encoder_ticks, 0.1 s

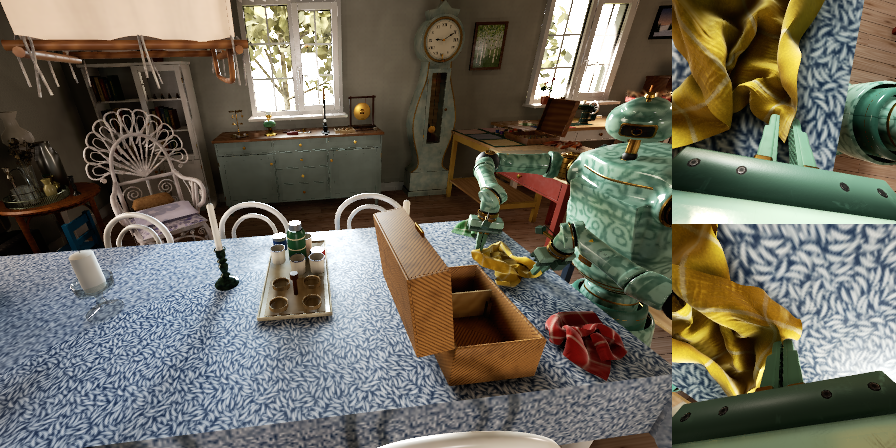R joints 109 21 -100 95 120 -99 32, 542 -73 56, 4 -4 -100, 95 -31 5, 2. L joints 76 44 -74 131 99 -89 19, 401 70 29, 1 -42 -91, -100 -1 -1, 14. Torso joints 181. Base. Camera 1156 922 683, -6 -90 -44, -100 9 -3
3293,2292,909,3125,3408,925,2409,2,2908,2547,1209,3542,3170,1034,2265,14,181,0,0,2048

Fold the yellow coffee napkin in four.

3293,2292,909,3125,3407,925,2409,0,2908,2547,1209,3542,3170,1034,2264,14,181,0,0,2048
